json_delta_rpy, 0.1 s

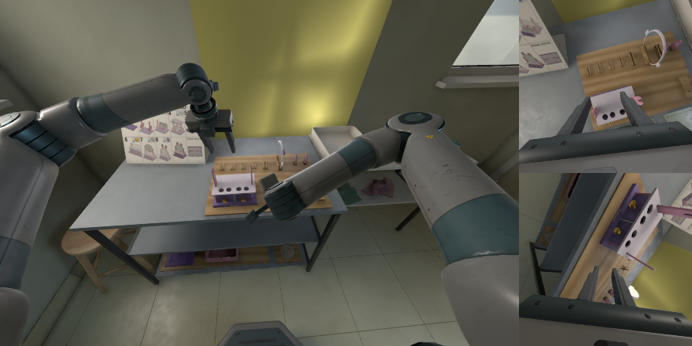R 556 -64 105, 70 3 -71, 65 39 65, 30. L 674 103 228, 35 -8 -93, -11 -99 5, 70. Base. Head -3 42. Camera 139 -5 589, 74 -4 -67, -5 -100 0

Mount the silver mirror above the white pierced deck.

{"right": {"position": {"x": 14.3, "y": -8.9, "z": 6.0}, "rotation": {"roll": 6.4, "pitch": 0.4, "yaw": -6.5}, "grip": 0.24}, "left": {"position": {"x": -14.4, "y": 16.7, "z": 0.6}, "rotation": {"roll": -1.6, "pitch": -4.4, "yaw": -4.7}}}
